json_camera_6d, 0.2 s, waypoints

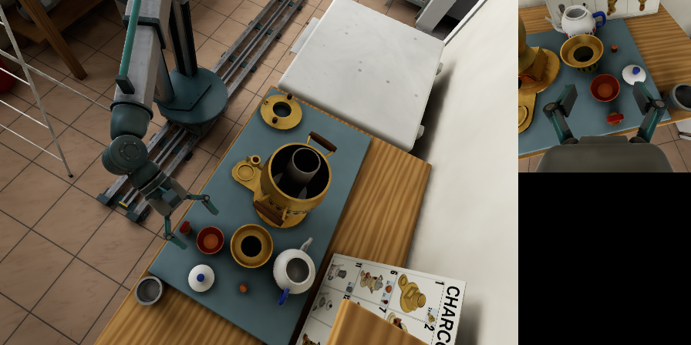R -137 132 606, 59 73 36, -62 69 -37, 90. Camera 718, 11 -39 -91
{"arm": {"position": [-0.137, 0.132, 0.606], "rotation": [0.516, 0.003, -0.857, -0.624, 0.687, -0.373], "gripper": 0.090}}

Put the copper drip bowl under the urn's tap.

{"arm": {"position": [-0.126, 0.158, 0.638], "rotation": [0.516, 0.004, -0.857, -0.624, 0.687, -0.373], "gripper": 0.089}}
